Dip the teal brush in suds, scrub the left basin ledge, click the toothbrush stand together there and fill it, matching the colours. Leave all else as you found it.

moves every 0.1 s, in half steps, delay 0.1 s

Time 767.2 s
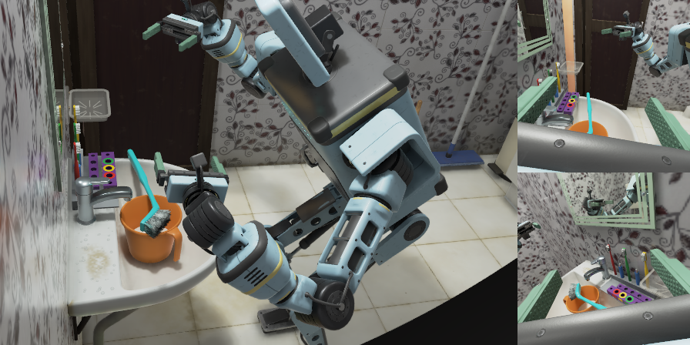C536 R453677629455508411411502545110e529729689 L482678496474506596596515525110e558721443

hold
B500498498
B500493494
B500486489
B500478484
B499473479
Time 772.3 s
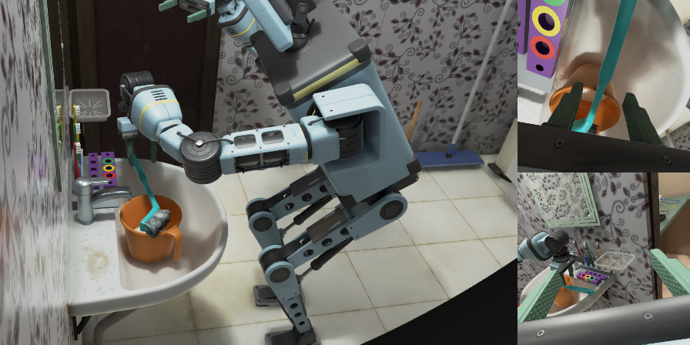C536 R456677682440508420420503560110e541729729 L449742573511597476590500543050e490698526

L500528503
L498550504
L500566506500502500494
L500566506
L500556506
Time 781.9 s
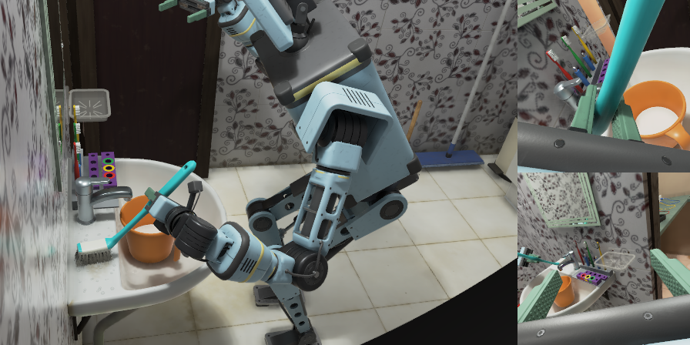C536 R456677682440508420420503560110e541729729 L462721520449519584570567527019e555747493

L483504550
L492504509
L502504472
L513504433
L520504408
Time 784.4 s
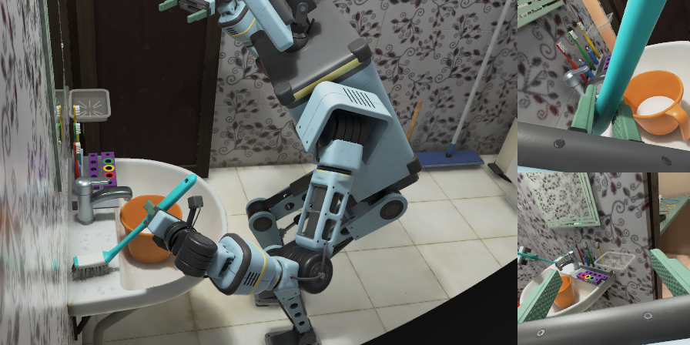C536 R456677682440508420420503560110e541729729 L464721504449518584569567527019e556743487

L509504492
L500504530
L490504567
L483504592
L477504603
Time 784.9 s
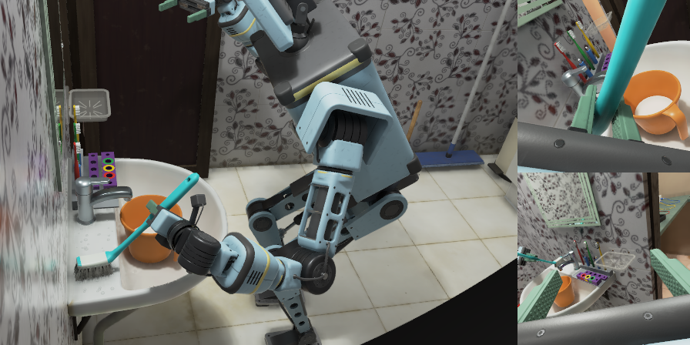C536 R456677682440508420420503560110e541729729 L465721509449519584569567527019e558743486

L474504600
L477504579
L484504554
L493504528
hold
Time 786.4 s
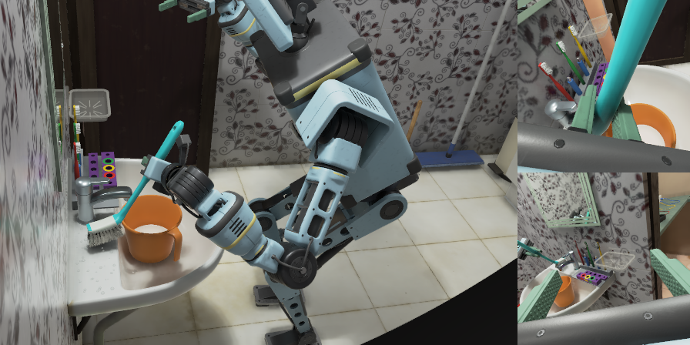C536 R456677682440508420420503560110e541729729 L459709533450536579582550529019e547739485

L496474525492488467500
L494480527491490465500
L494486529488490465500
L491496535485490468500
L488506540483490469500
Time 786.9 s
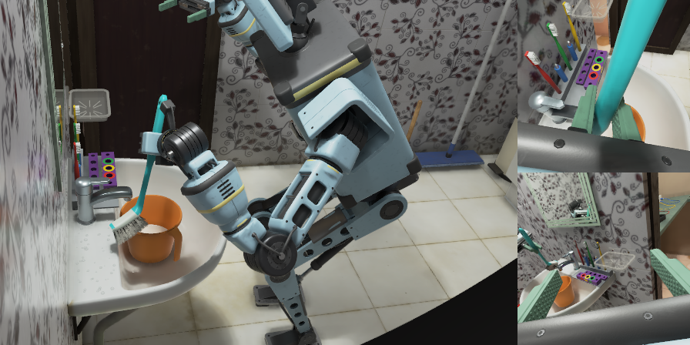C536 R456677682440508420420503560110e541729729 L458704540458559569591525534019e533727481

L486514547480490472500
L486522550476490473500
L487532554473492476500
L487540557472494477500
L485548559470494478500
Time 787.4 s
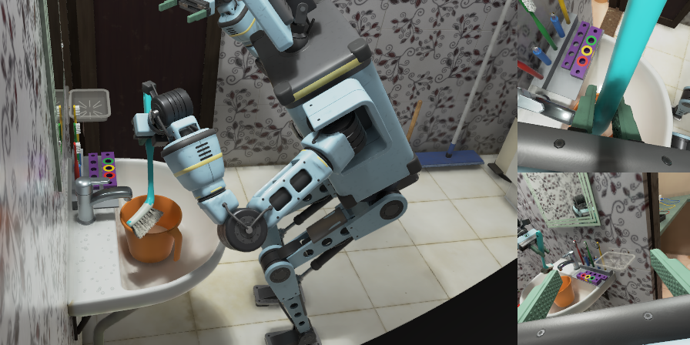C536 R456677682440508420420503560110e541729729 L454710554471581551592509538019e516717488

L487552557469494480500
L488556556468496482500
L490560555468496482500
L493564549468496482500
L493566543467496481500
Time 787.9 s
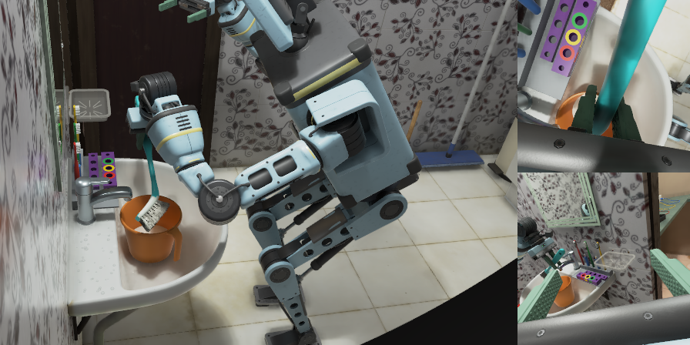C536 R456677682440508420420503560110e541729729 L451725569485596523591504540019e502713504

L494572535467496481500
L494578527466496482500
L493584517468496482500
L494588508468498482500
L494588500470498484500
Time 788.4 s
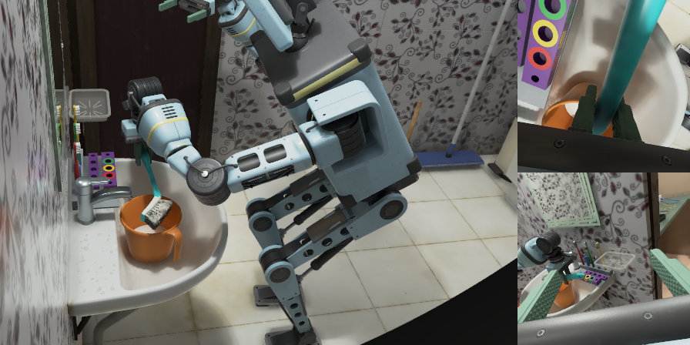C536 R456677682440508420420503560110e541729729 L449746576502600492590502543019e496712521

L496582496474496486500
L499558496485498492500e498504528
L500534500
L499514499499500501500
hold
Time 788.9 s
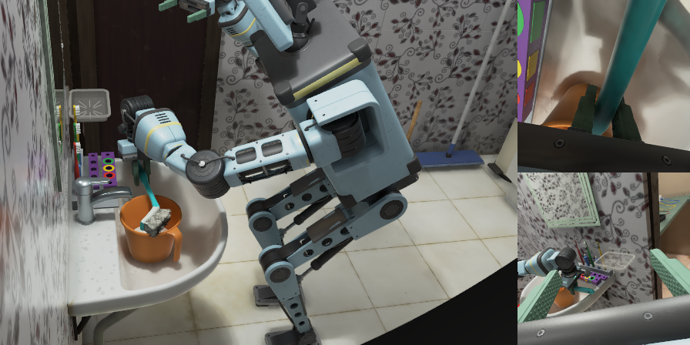C536 R456677682440508420420502560110e542729729 L449762575510597476590501544019e495714531

L500500500
L500500500501500499500
L500500500
hold
L501500501500500500517
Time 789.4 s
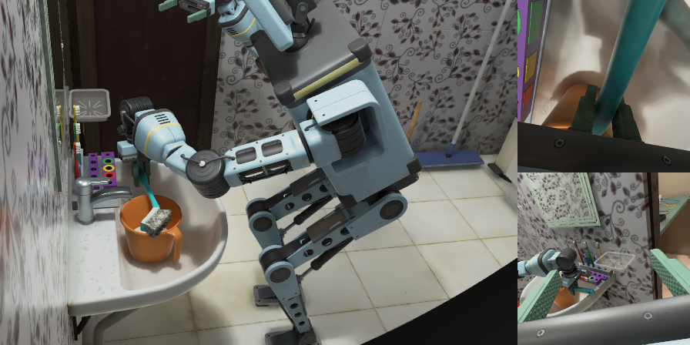C536 R456677682440508420420503560110e542729729 L449763575511597476590501544019e495714532

hold
L500500500
hold
hold
L500498500
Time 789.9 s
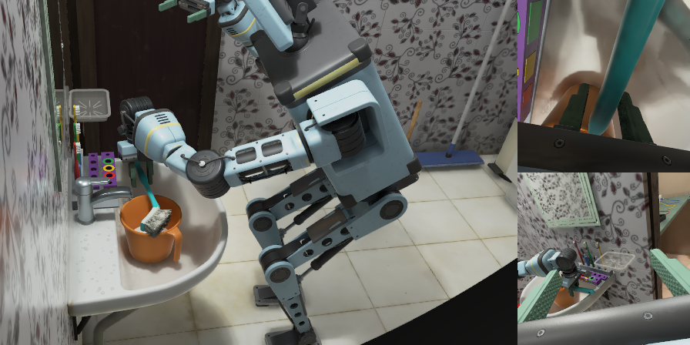C536 R456677682440508420420503560110e542729729 L449763575511597476590501544036e495714532

L500496500
L500482500500500503500
L497466500501502504500
L494442500502504509500
L493428501502506514500
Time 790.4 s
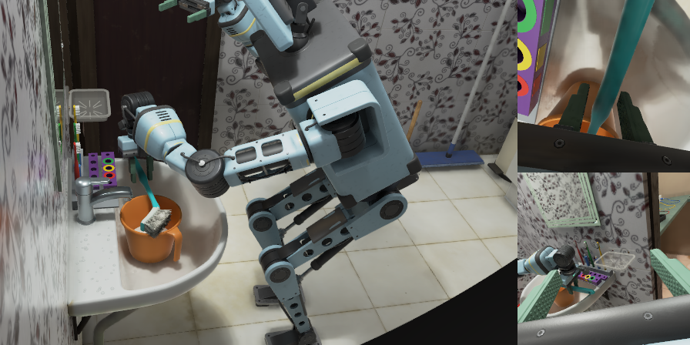C536 R456677682440508420420503560110e542729729 L448757575508597477590503543036e495713531

L484442503500514518500
L474464504500522521500e494478481
L470480502499526523500e494480478
L467482502499528523500
L466484504500528524500
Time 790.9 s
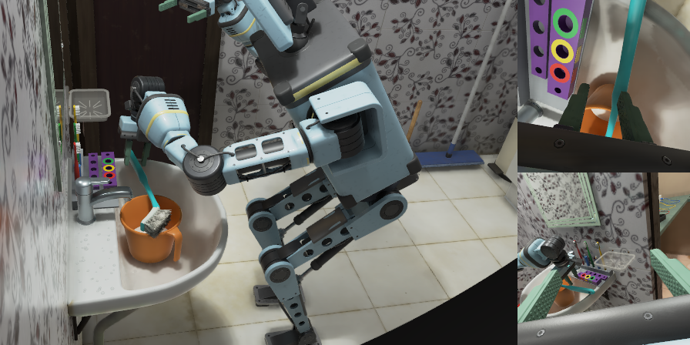C536 R456677682440508420420503560110e541729729 L443746576486596478594520527036e493707526

L467484505500528524500
L467484505500528524500
L467482505499528523500
L470484505500526521500
L474486504497530518500
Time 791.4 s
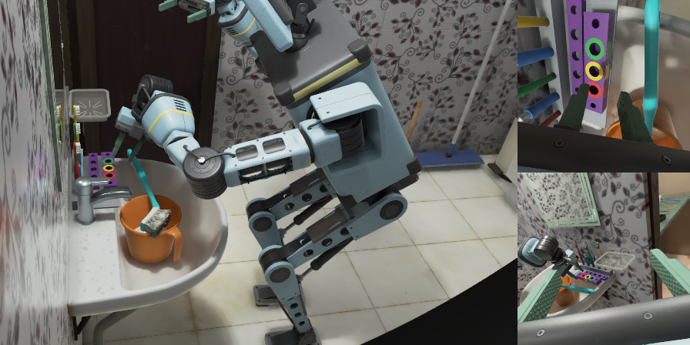C536 R456677682440508420420502560110e541729729 L434741578461591485592540502036e493705520

L484490503480552507500e500476479
L493496501462576496500e494460484
L499500501453588489500
L501502501450590486500
L500500500451590487500
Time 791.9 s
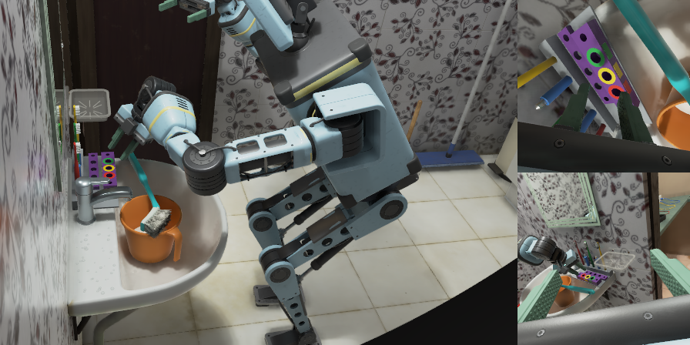C536 R456677682440508420420503560110e542729729 L431740578452587489573532439036e492698516

L500498500451590487500e493458493
L500498500451592487500
L501500501450592488500
L501500501450590488500e496462501
L500500500450590488500
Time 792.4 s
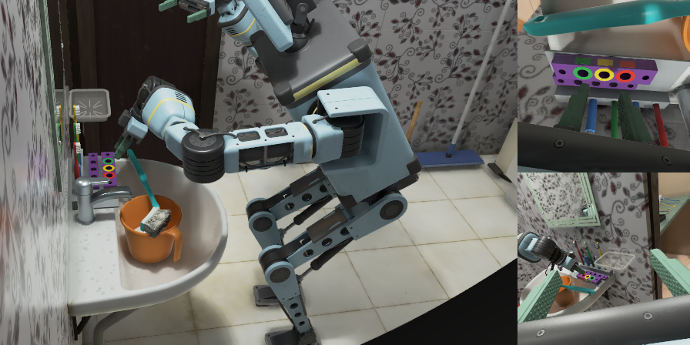C536 R456677682440508420420503560110e541729729 L431740578452587489500488401036e491689514

L499498501450590488500
L500500500450590486521e497464505
L501500501450590486500
L500500500450590488500
L501500501450592488500e500466506
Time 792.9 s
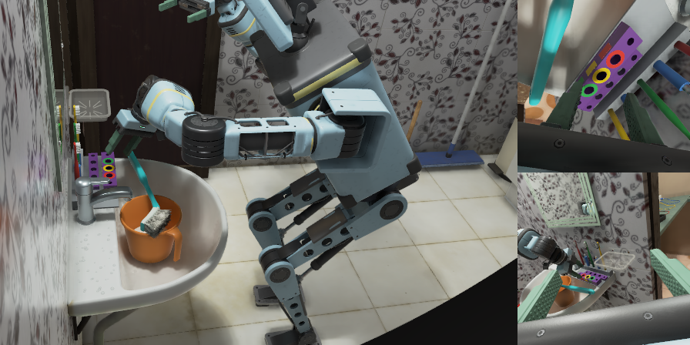C536 R456677682440508420420503560110e541729729 L431740578453588489428455448057e490679515

L501500501451592487500
L500500500450590488500
L500500500450590488500
L501500501450590488500e499472511
L499500501450590488500
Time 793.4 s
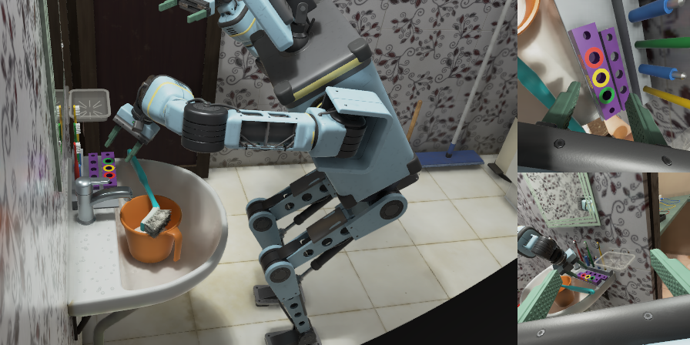C536 R456677682440508420420503560110e542729729 L431740578453588489418461541057e490672517

L500500500451590487500
L500498500451588487500
L500500500459572490500e501478510
L500500500471552494500
L500500500486528496500
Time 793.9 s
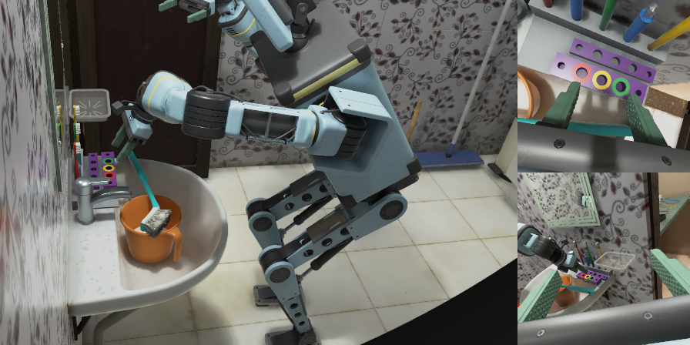C536 R456677682440508420420503560110e541729729 L431740578453587488470496595057e490665520

L500500500496510498500
hold
hold
L494508500
L488518495
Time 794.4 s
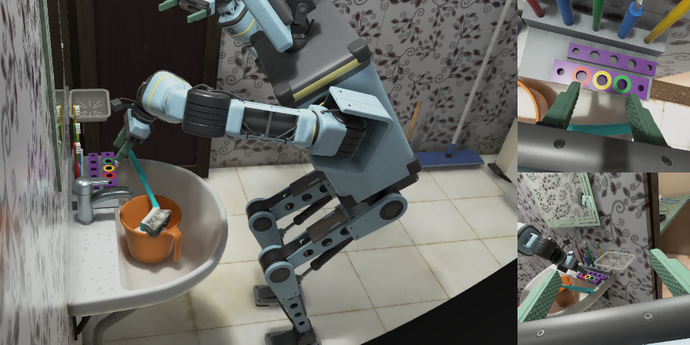C536 R456677682440508420420502560110e541729729 L431740578453587489478500597057e490664520

L479534492
L472544490500498500500
L475546493
L483538496
L493528498
